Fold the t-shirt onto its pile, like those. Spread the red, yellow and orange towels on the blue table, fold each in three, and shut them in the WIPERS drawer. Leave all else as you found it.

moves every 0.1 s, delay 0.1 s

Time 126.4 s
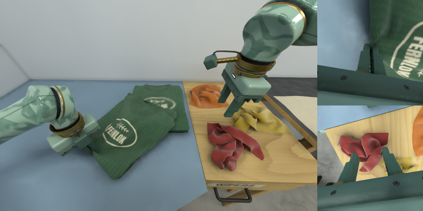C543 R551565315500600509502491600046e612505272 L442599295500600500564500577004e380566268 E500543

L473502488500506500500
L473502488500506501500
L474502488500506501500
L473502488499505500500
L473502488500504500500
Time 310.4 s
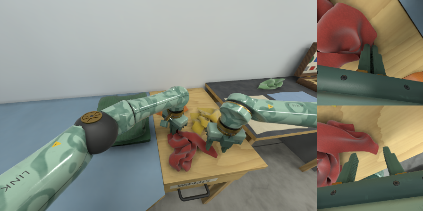C540 R558612313500600500599500488051e623545284 L517620340500600500433500575003e466555290 E491540

R503506499500482500500
R502508499500485500500e500498500
R500510499500488500500
R500511500500492500500
R500511500500496500500
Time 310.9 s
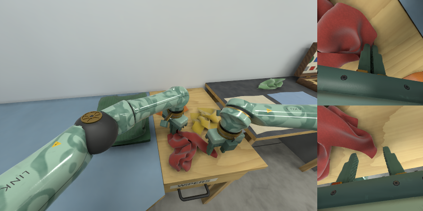C540 R558616312500600500599500516051e623545284 L517620340500600500433500575003e466555290 E491540

R500507499
R500503500
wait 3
R500500500
R500501500
R500502500
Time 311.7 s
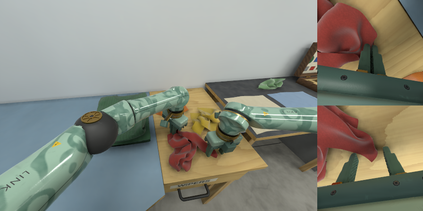C540 R558619312500600500598500518051e623546284 L517620340500600500433500575003e466555290 E491540

R500502500
R500502500
R500502500
R500502500
R500502500
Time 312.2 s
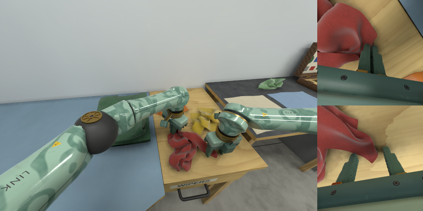C540 R558620312500600500598500518051e622546284 L517620340500600500433500575003e466555290 E491540

hold
hold
R500502500500499500460
R500502500500499500460
R501501499499500500467
hold
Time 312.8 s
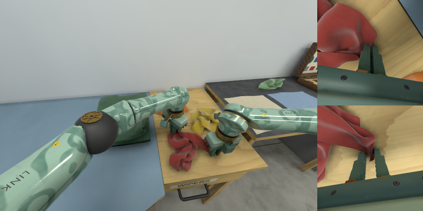C540 R558620313500600500598500519011e623547284 L517620340500600500433500575003e466555290 E491540

R501502500
hold
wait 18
R500494500 L500495499
R500486500500499499500 L500486499
R499475500501497499500 L500474499500501500500
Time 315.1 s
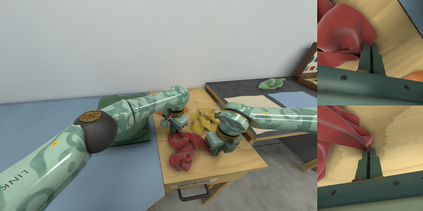C540 R558618312500600499598500519003e623546284 L517619339500600500433500575003e465554290 E491540

R498467500501496500500 L499466498
R497462500501493499500 L497461497501503500500
R495460501502489498500 L494459497503505499500
R492458502503486498500 L488457496504506499500
R490458502503485498500 L483458495504506499500e468472504
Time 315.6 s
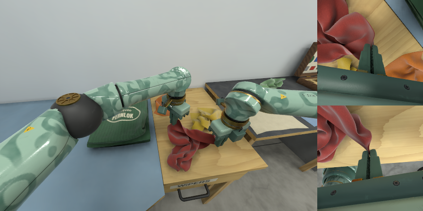C540 R557599313502600503594498533003e623539283 L515599338501600503438498578003e459545293 E491540

R488459502503485498500 L479458494504506498500
R486460503504484498500 L476459493504506498500
R485461504504484497500 L473461492504507499500
R485462504504485497500e487475507 L473462492504507499500
R486464504504485497500e486474506 L474464492505506499500
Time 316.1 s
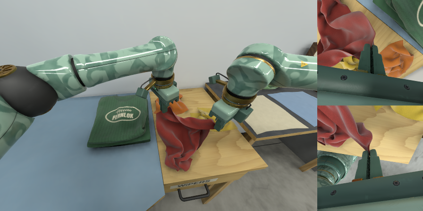C540 R550577314504599511581490558003e618528287 L503578335505599512447492585003e440531294 E491540

R486466504504485497500 L476466491506506499500
R486469505505485496500 L477468491506507500500
R486470506507485495500 L478469491507507501500
R486471507507486494500 L478470490508506501500
R486472507507486494500 L478471489508506501500
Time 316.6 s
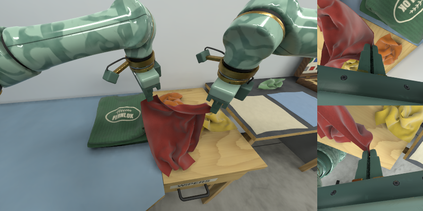C540 R542560317507597523560478577003e610516290 L491560330507597524458482589003e423522290 E491540

R485473507507486495500 L477472489508506501500
R485473508507486495500 L478473489509507501500
R485474509507486494500 L478474489509507501500
R485474509507485494500 L477474489508506500500
R484474508507485495500 L477474491508506500500
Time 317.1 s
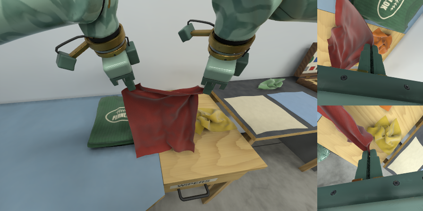C540 R534546322509593537535463586003e601505291 L479546324510592538469466589003e409515282 E491540

R484474508507486495500 L477474492508506501500e479498486
R485474507508487494500 L477474494509506502500
R484474507509488493500 L477474495510506502500
R484473507510489493500 L476473496511505502500
R484473506511490493500 L476473496512504502500
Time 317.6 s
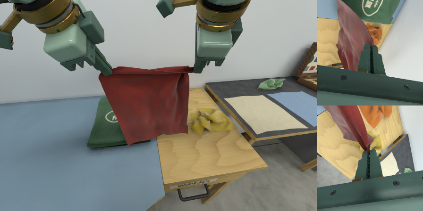C540 R525532326508585552508448585003e593495289 L467532320514584552480451585003e397514274 E491540

R485476505511491493500 L478475497512504503500
R487479505510492493500 L480478497511503503500
R491483504508494495500 L484483498509502502500
R494488503506496496500 L488487499506502501500
R498494502 L494493500503501501500
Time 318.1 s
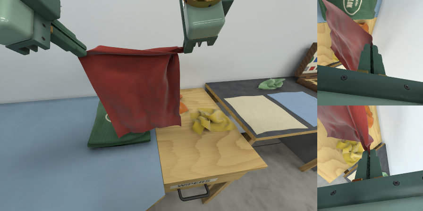C540 R518520328507574567490434574003e586488285 L457520319516573567488434574003e388515266 E491540

L498498500501500501495
R502500500
hold
hold
hold
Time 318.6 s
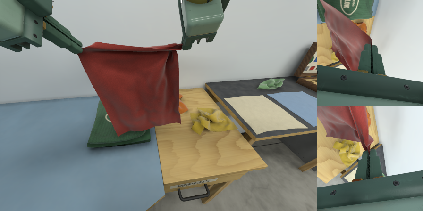C540 R517519328507573568488433573003e585487284 L456519319516572568489433573002e387515265 E491540

hold
hold
hold
hold
hold
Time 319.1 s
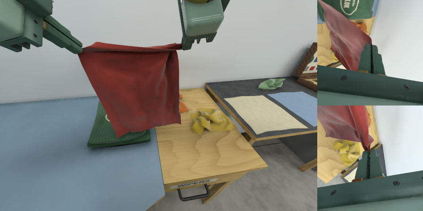C540 R517519328507573568488433573003e585487284 L456519319516572568489433573002e387515265 E491540

E505495
E518477
E532458
E536452
E526465
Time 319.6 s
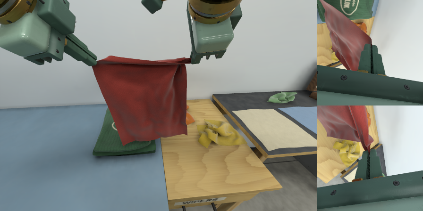C534 R525521326513573567494433574003e589489277 L463522321521572566495433574002e390518274 E496534

hold
hold
hold
hold
hold
hold
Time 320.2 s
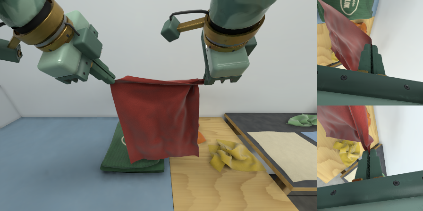C529 R531523324517573566499433574003e592491270 L470524323526572565500433574002e394520280 E500529

hold
hold
R500495499 L500494500501499500500
R499491499501501500500 L501489500
R500493499 L502491500
R501497499501500500500 L501497500501500500500
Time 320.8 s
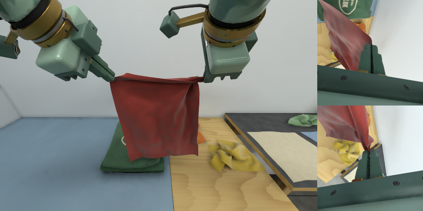C529 R531521324517573566499433574003e591490270 L470521323525571566499432574002e394518280 E500529

hold
hold
L500499499
hold
R501500500
hold
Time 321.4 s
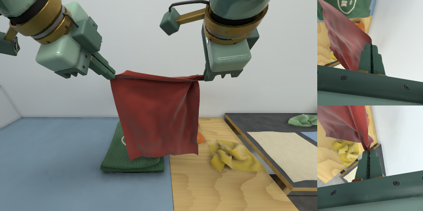C529 R531521324517572567500432573003e591490269 L470521324525571566499432573002e394518280 E500529

B500501500
B500506500
B499513500
B498519500
B498525500
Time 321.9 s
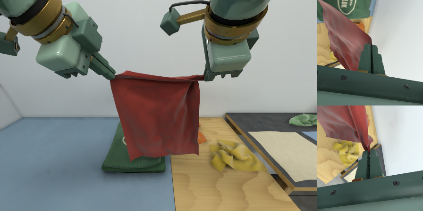C529 R531521324517572567500432573003e591490269 L470521324525571566499432573002e394518280 E500529

B498531500
B497537500
B496542500
B496546500
B496550500
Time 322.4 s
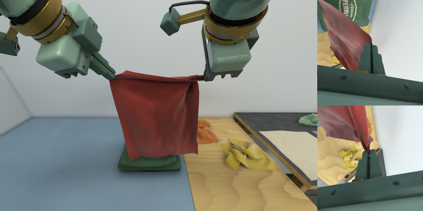C529 R531521324517572567500432573003e591490269 L470521324525571566499432573002e394518280 E500529

B496553500
B496555500
B495557500
B495558500
B496558499
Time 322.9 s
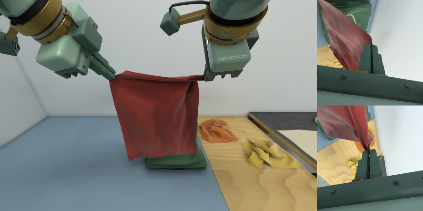C529 R531521324517572567500432573003e591490269 L470521324525571566499432573002e394518280 E500529

B496558500
B495556500
B495554500
B496551500
B496547500
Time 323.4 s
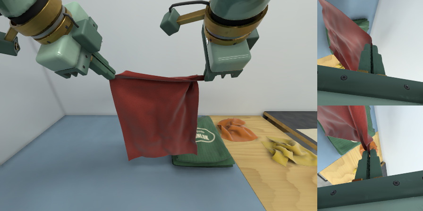C529 R531521324517572567500432573003e592490269 L470521324526571566499432573002e395518280 E500529

B497542500
B497537500
B497532500
B498527500
B499520500
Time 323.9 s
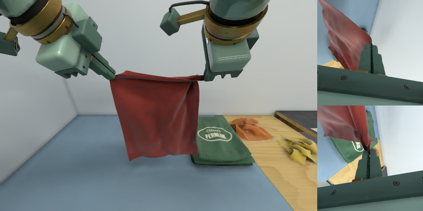C529 R531521324517572567500432573003e592490269 L470521324526571566499432573002e395518280 E500529

B499513500
B499507500
hold
hold
hold
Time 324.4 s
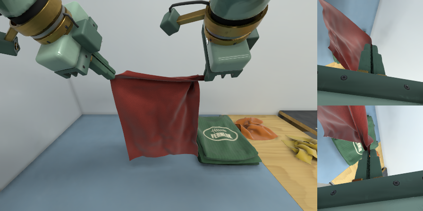C529 R531521324517572567500432573003e592490270 L470521324526571566499432573002e395518281 E500529

hold
hold
hold
hold
hold
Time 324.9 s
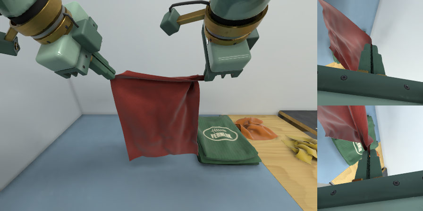C529 R531521324517572567500432573003e591490269 L470521324525571566499432573002e394518280 E500529

hold
hold
hold
R500500511 L500501511
R500501524501500500500 L500502524501500500500
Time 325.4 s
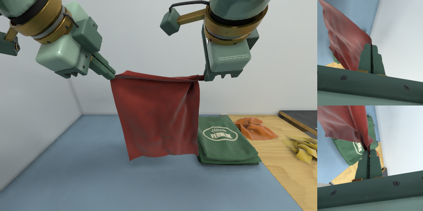C529 R531521324517572567500432573003e591490270 L470521324525570566499432573002e394518281 E500529

R500504538502500500500 L499503538502500500500
R500505547503500500500 L499504547503500500500
R499504553504499500500 L499506553504499500500
R499505555505499499500 L499506555505499500500
R500506554505500499500 L499506554505500500500
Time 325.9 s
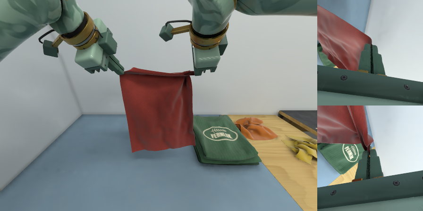C529 R530523348517570569500430571003e587494277 L470523347526569568499430571002e400525288 E500529

R499506551505500500500 L498507551505500500500
R499506548505499500500 L499507548505499500500
R499506545505499500500 L499508545505499500500
R500507541505500500500 L499508541505500500500
R499507538505500499500 L499508538505500500500
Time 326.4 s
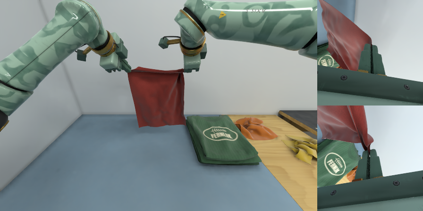C529 R530527374517565574500425566003e577503288 L469527374526564573499425566002e410533295 E500529

R499507536504499499500 L499508536504499500500
R499507533504499500500 L499508533504499500500
R499507530505500500500 L499508530505500500500
R499508528505500500500 L499509528505500500500
R499508525505499500500 L499509525505500500500
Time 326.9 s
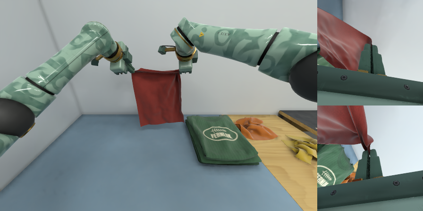C529 R529532392517560578500421561003e567512295 L469532392526559576500421561002e420537299 E500529

R499508523504499500500 L499509523504499501500
R499508521504500499500 L499509520504499501500
R499509519505500499500 L500509518504500500500
R499509517505500500500 L499510517504500500500
R500509515504500500500 L500510515504500500500
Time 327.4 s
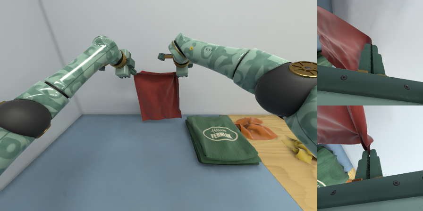C529 R529537404517555582500417556003e558520298 L469537404526554580500417556002e427539301 E500529

R499509513504500500500 L500510512505500500500
R499510511504500500500 L500510510505500500500
R499510509504500500500 L499510509504499500500
R500510508504500500500 L500510508503500500500
R499510506504499500500 L500510506504500500500
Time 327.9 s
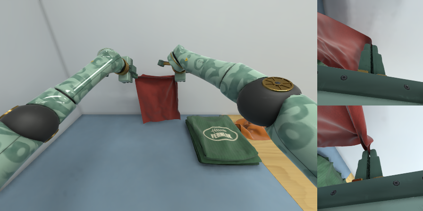C529 R529543411517550585500414551003e552527300 L469543411526548584500414550002e430542302 E500529

R499511505504499500500 L499510505504500500500
R500510504504500500500 L499511504504500500500
R501510503503500500500 L500511502503500500500
R500511501503500499500 L500511501503500500500
R500511500503500500500 L500510500503500500500
